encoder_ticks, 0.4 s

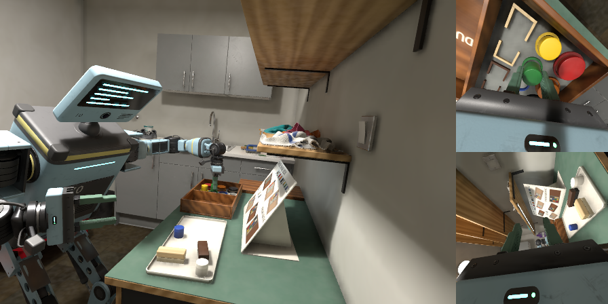R joints 109 85 -82 128 19 11 -25, 506 -230 1012, 60 80 1, 1 0 -100, 44. L joints 121 92 -84 101 -89 94 -138, 403 566 859, -1 0 -100, -54 84 0, 35. Torso joints 313. Base. Camera 959 -644 1259, -37 92 -15, 92 39 9
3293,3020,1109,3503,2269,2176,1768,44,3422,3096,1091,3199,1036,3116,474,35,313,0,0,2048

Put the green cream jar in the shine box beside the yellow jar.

3292,3020,1110,3503,2269,2176,1768,44,3407,3097,1082,3200,1032,3093,474,25,313,0,0,2048
